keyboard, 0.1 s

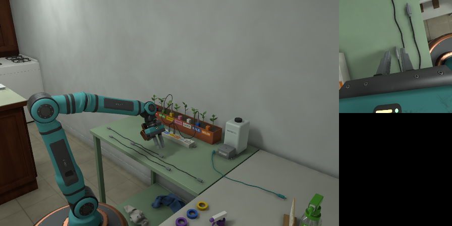R -41 746 1344, 35 87 -36, -71 0 -70, 24. Base. Camera 816, 0 37 93, 100 -1 0

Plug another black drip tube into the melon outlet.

> f6
